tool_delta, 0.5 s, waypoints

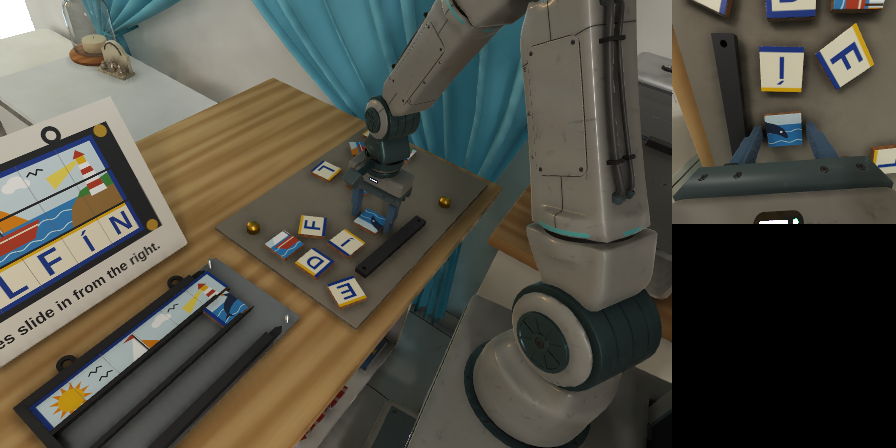R 124 601 643, 0 100 0, -82 0 58, 62. Camera 626, 6 70 72, 100 -9 0

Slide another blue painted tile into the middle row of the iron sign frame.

R500500500500500500479
